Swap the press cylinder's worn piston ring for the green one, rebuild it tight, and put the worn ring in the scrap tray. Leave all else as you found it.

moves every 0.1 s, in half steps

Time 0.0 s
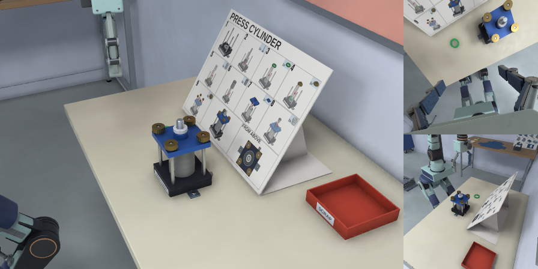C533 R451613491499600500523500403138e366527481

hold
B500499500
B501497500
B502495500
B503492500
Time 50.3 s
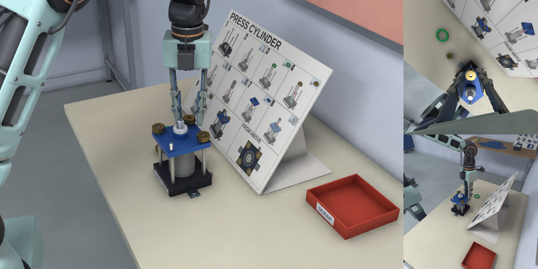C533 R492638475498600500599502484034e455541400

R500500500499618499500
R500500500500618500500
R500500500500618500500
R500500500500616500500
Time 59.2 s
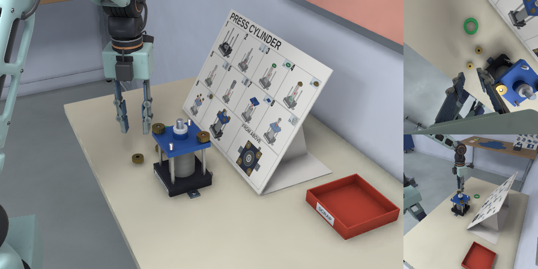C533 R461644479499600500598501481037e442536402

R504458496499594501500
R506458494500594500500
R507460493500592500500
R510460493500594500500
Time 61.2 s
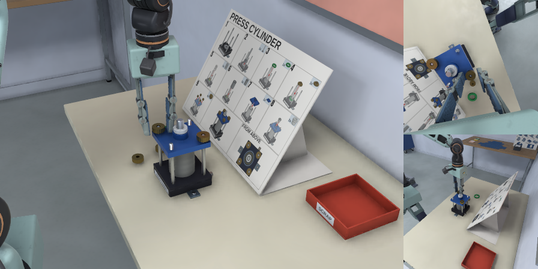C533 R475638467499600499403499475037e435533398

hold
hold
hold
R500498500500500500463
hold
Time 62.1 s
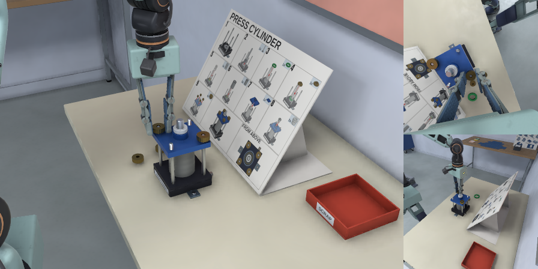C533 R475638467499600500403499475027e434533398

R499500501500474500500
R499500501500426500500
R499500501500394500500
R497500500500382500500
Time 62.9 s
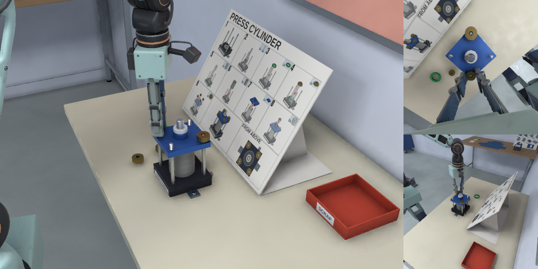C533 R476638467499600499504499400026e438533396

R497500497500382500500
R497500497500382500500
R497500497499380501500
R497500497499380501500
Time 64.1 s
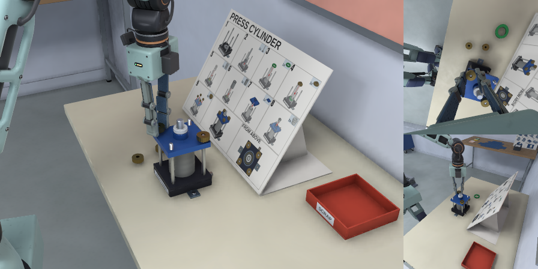C533 R475638467499600500540501591026e447534391

R500502497500382500500
R501502499500384500500
R501500499500410500510
R500500500500456500507
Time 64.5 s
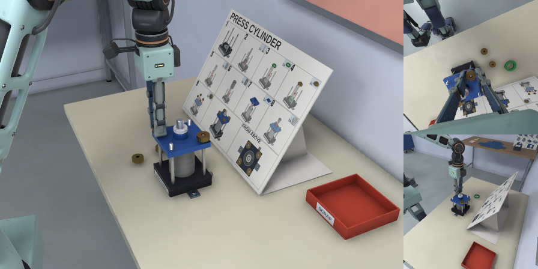C533 R475638467499600500461500592027e452536389

hold
R500500500
R501500499500526500500
R501500499500574500500
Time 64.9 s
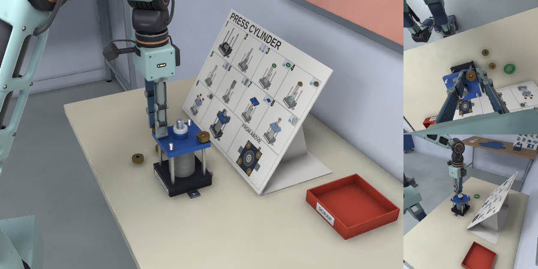C533 R475638467499600500463500593034e452536389

R499500501500608500500
R499500501500616500500
R500500500500618500500
R500500500500620500500
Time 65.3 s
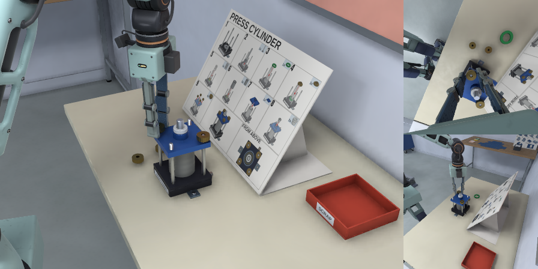C533 R475638467499600500535501594033e447534391

R500500500500618500500
R500500500500616500500
R500500500499618501500
R500500500499620501500
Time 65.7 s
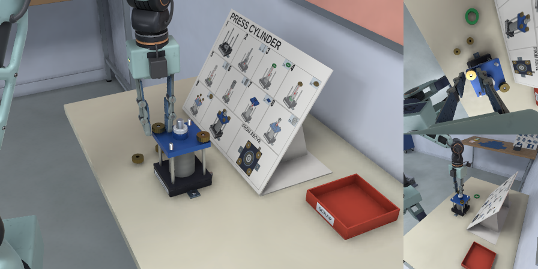C533 R475638467499600500598502520033e444534393

R503500500499618499500
R500500500499618499500
R500500500500618500500
R500500500500618500500
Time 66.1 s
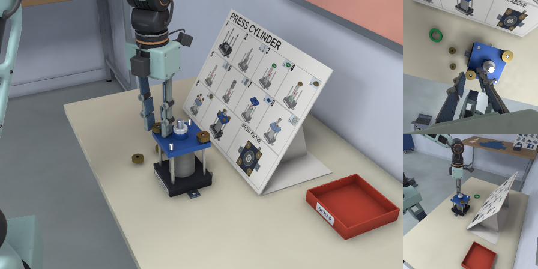C533 R475638467499600499584500445033e441533394

R500500500500618500500
R500500500500618500500
R500500500500618500500
R500500500500618500500
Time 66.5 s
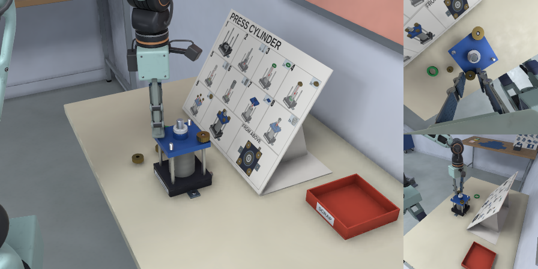C533 R475638467499600499498499400033e438533396

R500500500500618500500
R500500500500618500500
R500500500499618499500
R500500500500618500500
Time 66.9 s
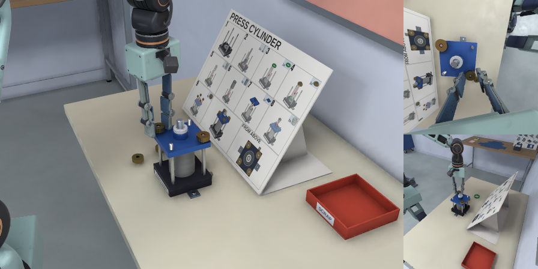C533 R475638467499600499421499438033e436533397

R500500500500592500467
R500498500500544500500
R500500500500510500500
hold
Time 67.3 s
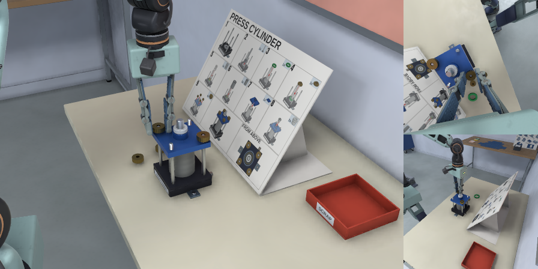C533 R475638467499600499403499476027e435533398

hold
hold
R500500500500472500500
R500500500500426500500
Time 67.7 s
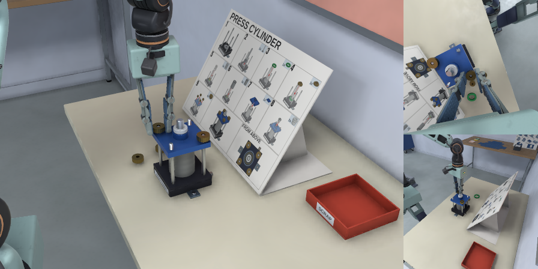C533 R475638467499600499405499468026e435533398

R500500500500394500500
R499500499500384500500
R497500500500380500500
R497500500500382500500
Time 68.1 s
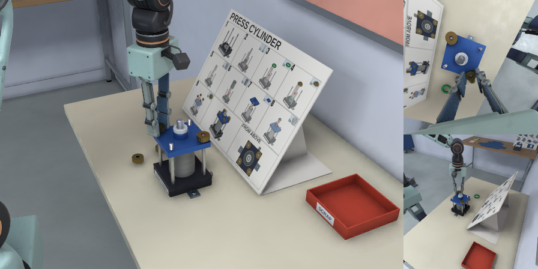C533 R475638467499600499461499408026e437533396

R499500499500382500500
R499500499500382500500
R499500499500382500500
R497500497500382500500
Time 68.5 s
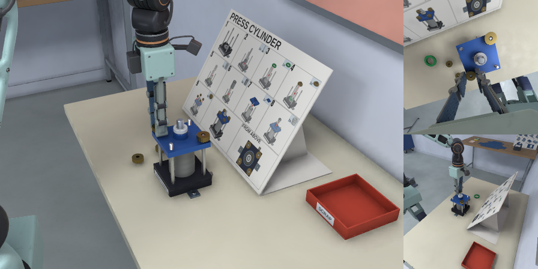C533 R475638467499600499537500407026e439533395

R497500497499382501500
R497500497499380501500
R497500497499382501500
R497500497499382501500
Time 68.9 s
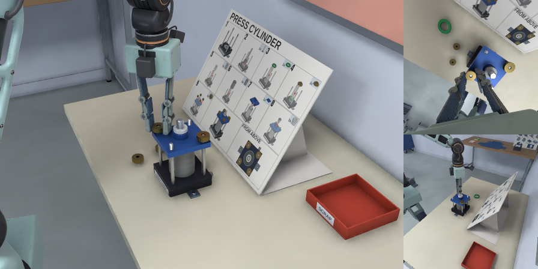C533 R475638468499600500598501482026e442533394

R499500496500382500500
R500500497500382500500
R500500497499382501500
R500500497500384500500
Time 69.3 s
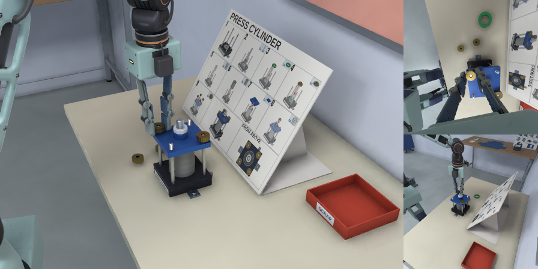C533 R475638468499600500576501565026e445534392

R500500497500382500500
R500500497500382500500
R500500497500382500500
R499500499500382500500
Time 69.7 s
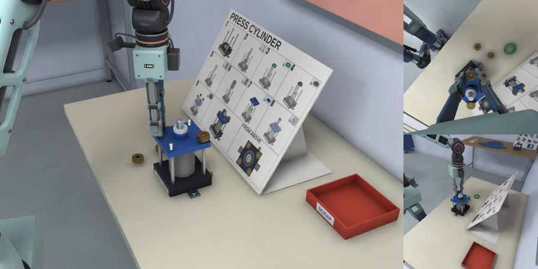C533 R475638467499600500497500600026e449535390

R500500500500408500500
R500500500500458500500
R500500500500490500500
hold
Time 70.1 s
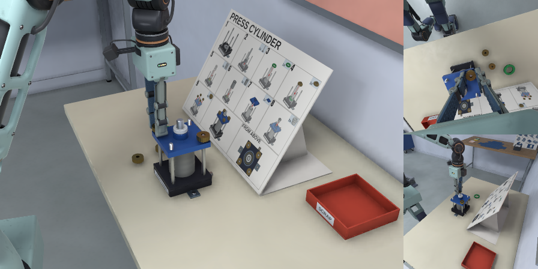C533 R475638467499600500456500590026e452536389

hold
R500500500500500500510
R500500500500500500507
hold
hold
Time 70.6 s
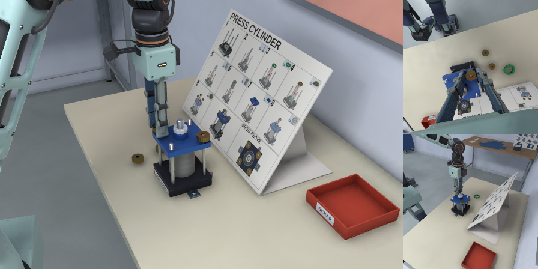C533 R475638467499600500456500590034e452536389

R500500500500526500500
R500500500500574500500
R500500500500606500500
R500500500500616500500
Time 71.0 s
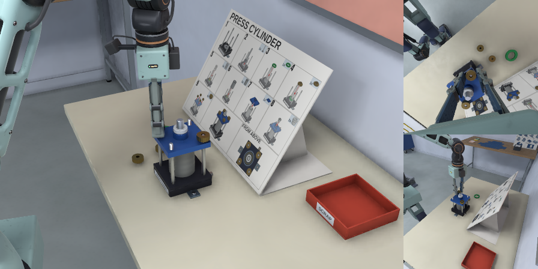C533 R475638467499600500503500600033e449535390

R500500500500618500500
R500500500499618501500
R500498500499618501500
R500498500499618499500
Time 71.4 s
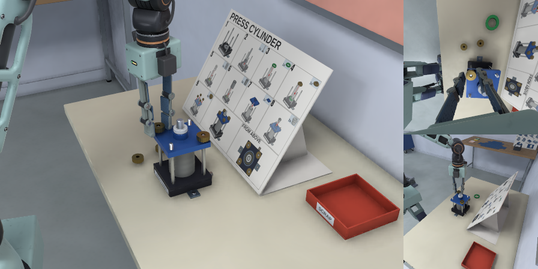C533 R475638467498600500580502560033e445534392

R500500500499618499500
R500502500500618500500
R500500500500616500500
R500498500500618500500
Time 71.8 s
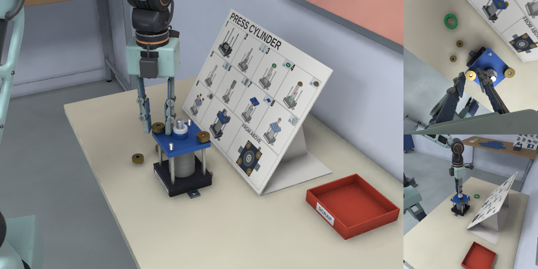C533 R475638467499600499597501476033e442533394

R500500500500618500500
R500500500500618500500
R500500500500616500500
R500500500500618500500
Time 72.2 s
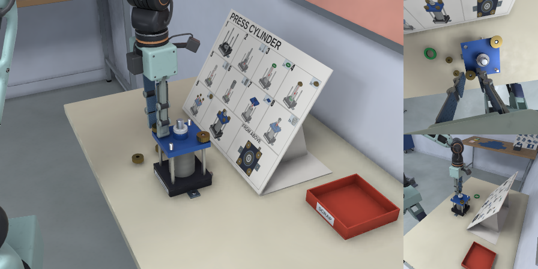C533 R475638467499600500542500409033e439533395

R500500500500618500500
R500500500500618500500
R500500500500620500500
R500500500500616500500
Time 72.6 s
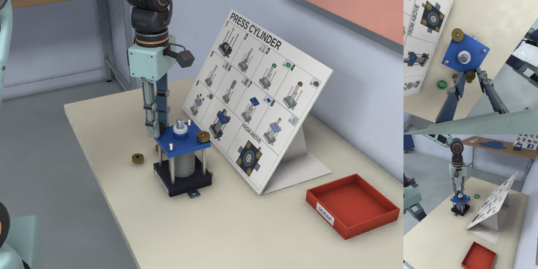C533 R475638467499600500455499411033e436533396

R500500500500616500500
R500500500500618500500
R500500500500592500467
R500500500500544500500
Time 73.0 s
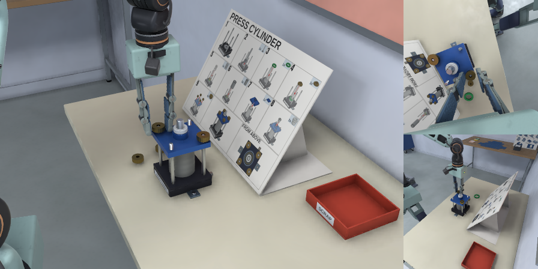C533 R475638467499600499406499465033e434533398

hold
hold
hold
hold
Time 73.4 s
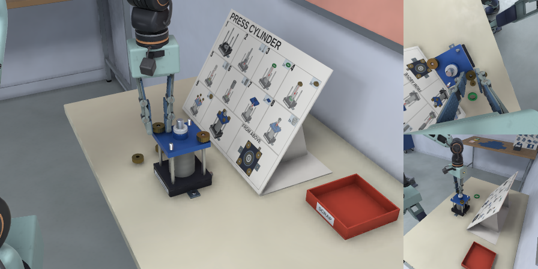C533 R475638467499600500403499475026e434533398

R500500500500474500500
R500500500500426500500
R499500499500394500500
R499500499500384500500
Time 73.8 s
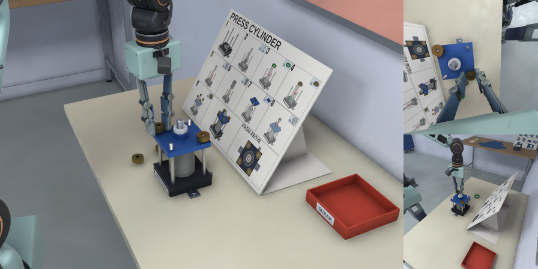C533 R475638467499600500425499434026e436533397

R499500499500382500500
R499500499500382500500
R499500499500382500500
R499500499500382500500
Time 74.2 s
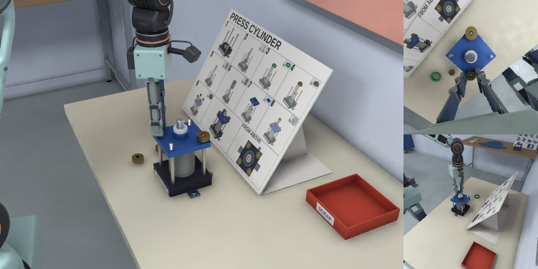C533 R475638467499600499494499400026e438533396

R499500499500382500500
R499500499500384500500
R499500499500382500500
R499500499500384500500
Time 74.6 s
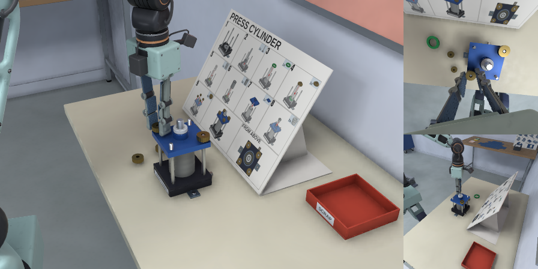C533 R475638467499600500581500441026e440533394

R499500499500384500500
R499500499500382500500
R499500499500382500500
R500500497500382500500
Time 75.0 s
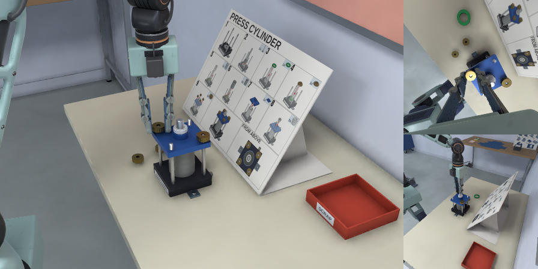C533 R475638467499600500597501526026e443534393

R500500497500382500500
R500500497500382500500
R500500497500382500500
R500500497500382500500
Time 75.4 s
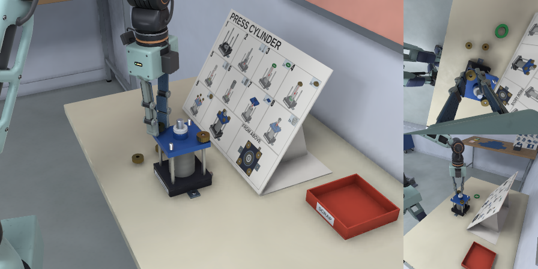C533 R475638467499600500540501592026e447534391

R500500497500382500500e528506485
R499500499500382500500
R500500500500410500510
R500500500500456500508
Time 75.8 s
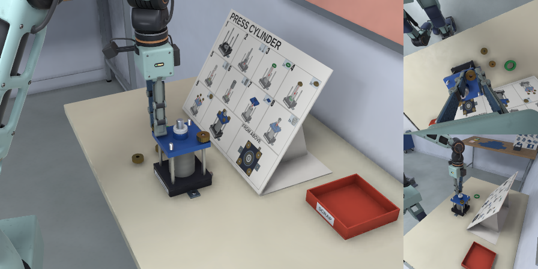C533 R475637467499600500461500592027e452536389

hold
hold
R500500500500528500500
R500500500500576500500
